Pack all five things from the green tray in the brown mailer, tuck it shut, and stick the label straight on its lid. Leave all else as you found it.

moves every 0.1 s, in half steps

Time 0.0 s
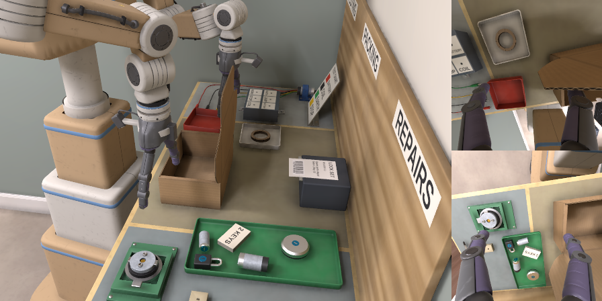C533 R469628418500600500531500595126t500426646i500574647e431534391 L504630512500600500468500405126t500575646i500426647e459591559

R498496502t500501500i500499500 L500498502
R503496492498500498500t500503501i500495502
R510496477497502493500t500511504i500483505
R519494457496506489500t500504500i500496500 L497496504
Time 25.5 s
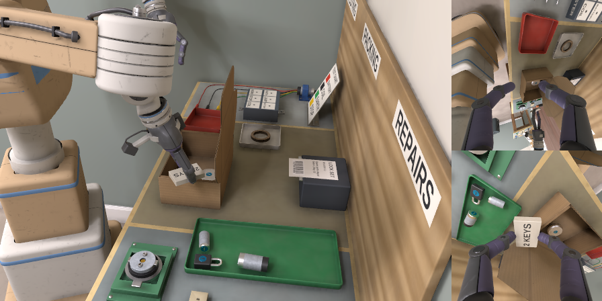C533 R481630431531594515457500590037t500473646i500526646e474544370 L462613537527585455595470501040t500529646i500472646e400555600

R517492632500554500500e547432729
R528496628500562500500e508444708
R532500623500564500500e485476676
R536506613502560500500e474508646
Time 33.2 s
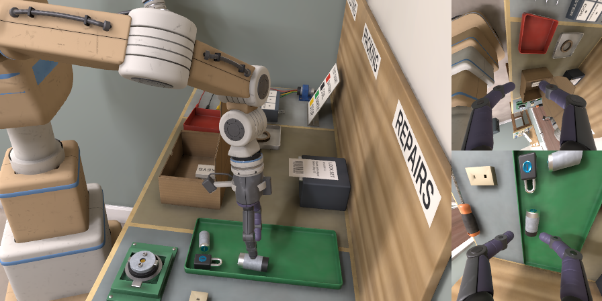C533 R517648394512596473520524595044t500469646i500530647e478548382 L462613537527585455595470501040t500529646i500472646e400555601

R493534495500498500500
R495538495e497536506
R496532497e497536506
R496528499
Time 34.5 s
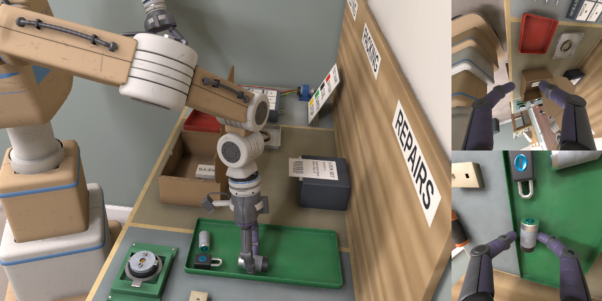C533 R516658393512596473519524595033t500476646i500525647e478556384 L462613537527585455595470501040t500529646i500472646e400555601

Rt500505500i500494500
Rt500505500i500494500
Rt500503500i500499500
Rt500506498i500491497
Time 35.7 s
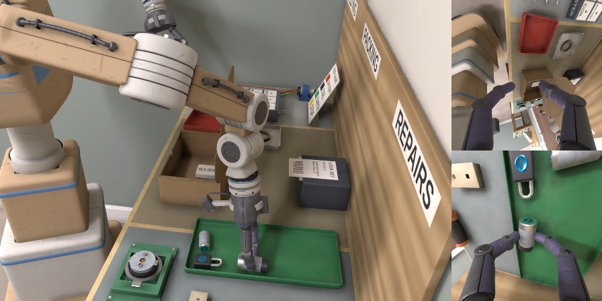C533 R516658393512596473519524595022t500481645i500520647e478556383 L462613537527585455595470501040t500529646i500472646e400555601

R498456500
R498434500500496500500
R494418501502488500500
R477412515506464499500
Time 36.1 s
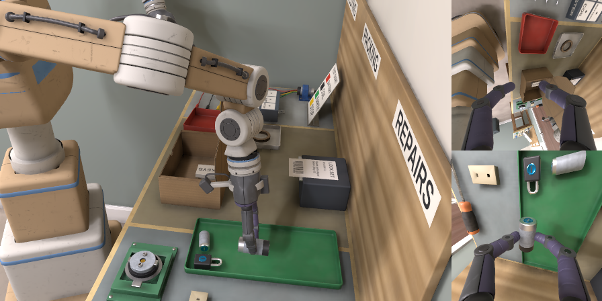C533 R516644394514596475513523596022t500481645i500520647e477549379 L462613537527585455595470501040t500529646i500472646e400555601

R456420531510440500500e479442442 Le502500498
R428442553510428502500e480456452
R408464568510428504500e485474469
R399478573509430506500e491490482
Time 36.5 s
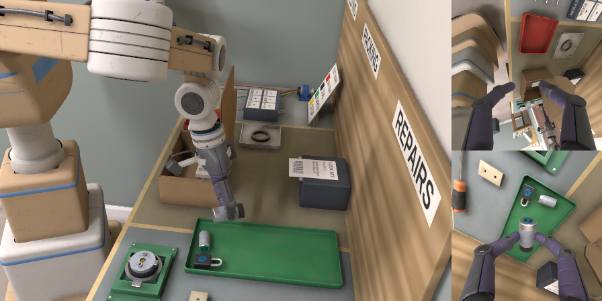C533 R501634405522597491465516592022t500481645i500520647e473540368 L462613537527585455595470501040t500529646i500472646e400555601

R399476574511428506500e495490493
R408476588511424508500e506492515
R427476601509424510500e517490535
R453480616507426509500e526490563
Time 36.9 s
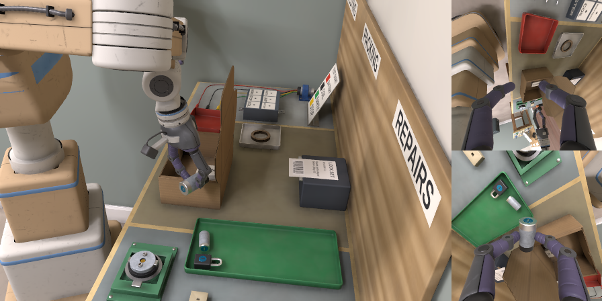C533 R484630425517598508422508563022t500481645i500520647e474537370 L462613537527585455595470501040t500529646i500472646e400555600

R473482625506426511500e528492578
R494490623506428511500e524498585
R504496608505436509500
R508512574505456507500
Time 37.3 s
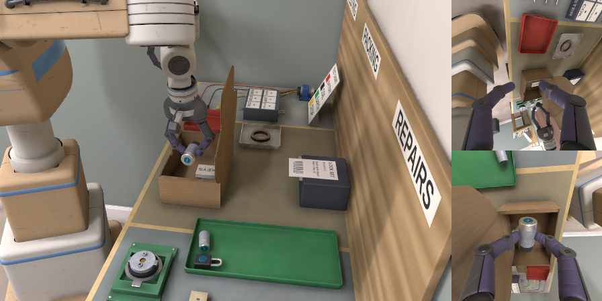C533 R483629449504599516402501520022t500481645i500520647e479536387 L462613537527585455595470501040t500529646i500472646e400554600

R503524541503478505500
R500518512502494500500
hold
R498498498
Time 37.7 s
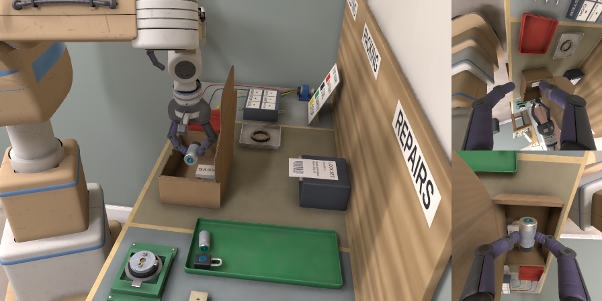C533 R483632452502598517401500514022t500481645i500520647e480539391 L462613537527585455595470501040t500529646i500472646e400555600

hold
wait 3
R499496496
hold
hold
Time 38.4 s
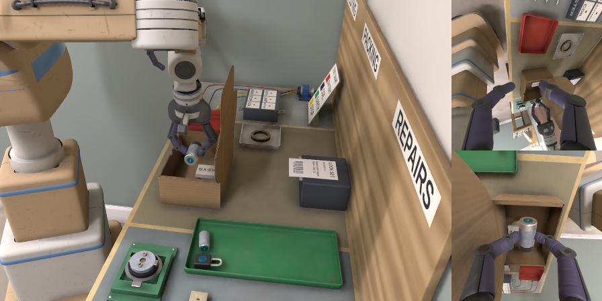C533 R483632452502598517401500514022t500481645i500520647e480539391 L462613537527585455595470501040t500529646i500472646e400555600

hold
R498518500
R498540500
R498560498
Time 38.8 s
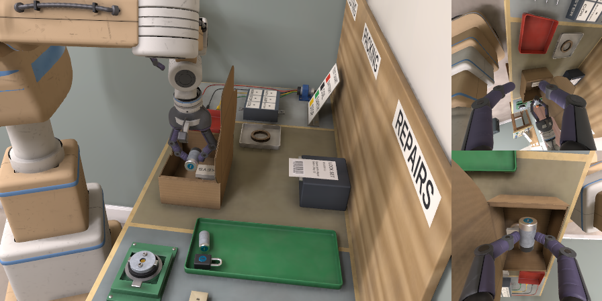C533 R483638452502598517401500514022t500481645i500520647e480542392 L462613537527585455595470501040t500529646i500472646e400555600

R498568498
R498570498
R498564498
R498550498
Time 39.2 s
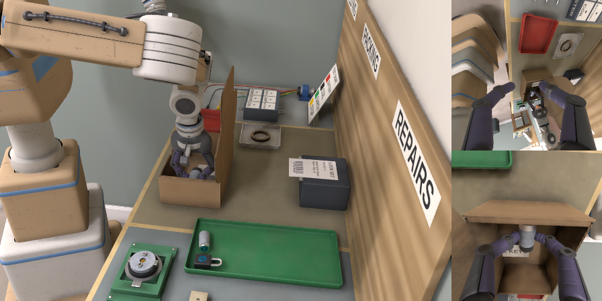C533 R483653452502599517401500514022t500481645i500520647e480552394 L462613537527585455595470501040t500529646i500472646e400555600

R498534498
R498524498
R498518498e500508510
R498510498
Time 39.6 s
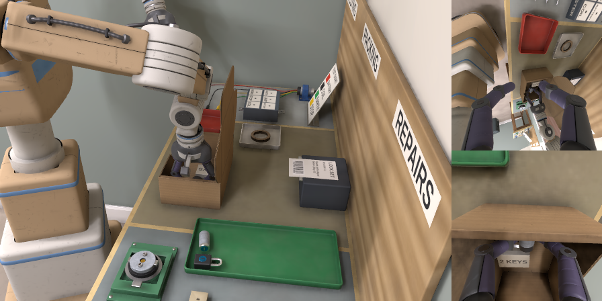C533 R483659452502598517401500514022t500481645i500520646e479557395 L462613537527585455595470501040t500529646i500472646e400555600

Rt500511496i500482493
Rt500504499i500494498
R498496500t500499500i500501500
R498492500t500497500i500503500
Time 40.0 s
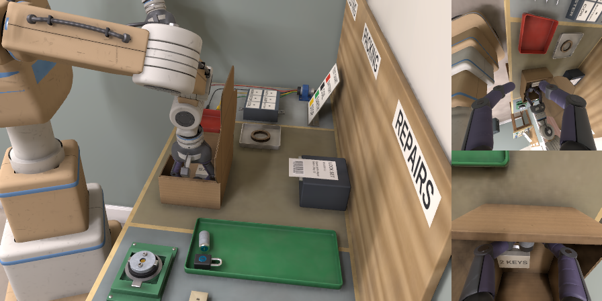C533 R483658452503598517401500514025t500480646i500521647e479556396 L462613537527585455595470501040t500529646i500472646e400555600

R496492499t500495500i500505500
R498494498t500494500i500505500
R498496498t500496500i500503500
hold
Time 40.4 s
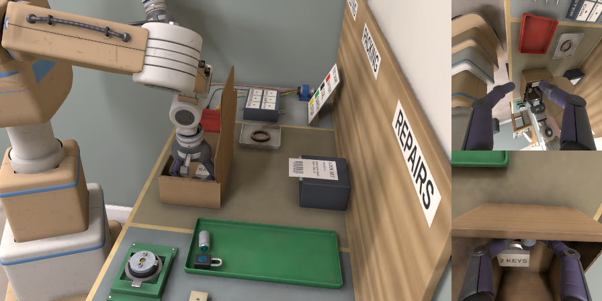C533 R483658452502598517401500514036t500474646i500526647e479556395 L462613537527585455595470501040t500529646i500472646e400555600

hold
hold
hold
R498478498500498500500
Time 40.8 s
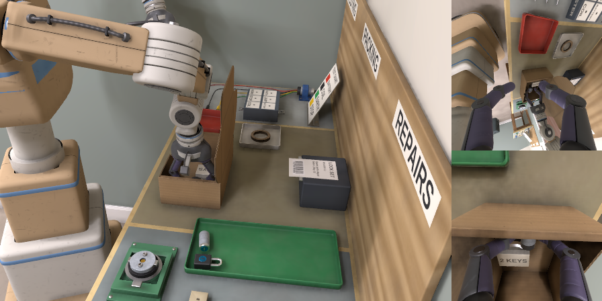C533 R483657452502598517401500514036t500474646i500526647e479556395 L462613537527585455595470501040t500529646i500472646e400555600

R498456498
R498428498
R498408498
R498388489498500502500
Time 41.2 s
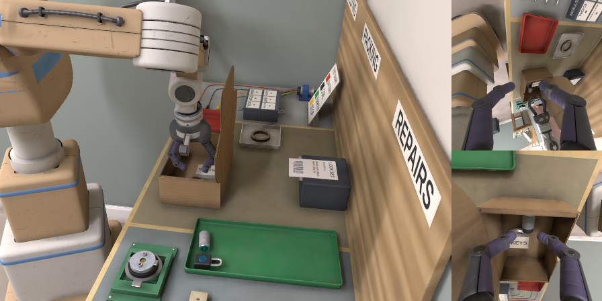C533 R483642452503598517401500514036t500474646i500526647e480547393 L462613537527585455595470501040t500529646i500472646e400555600

R494388473
R487424431496496501500e486442439
R482464390492494501500
R483496368489494502500
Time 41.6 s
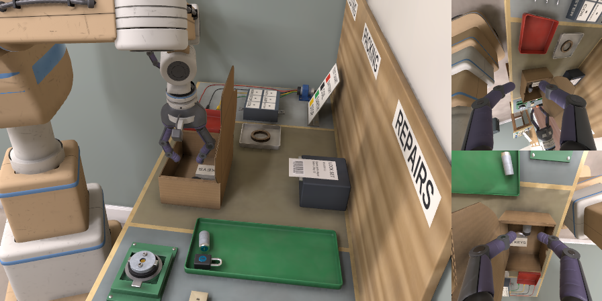C533 R481629436502599514401501511036t500474646i500526647e477536380 L462613537527585455595470501040t500529646i500472646e400555601

R494508365489492502500
R513524370488490502500
R533538388484490501500
R552560419484490501500e502522500
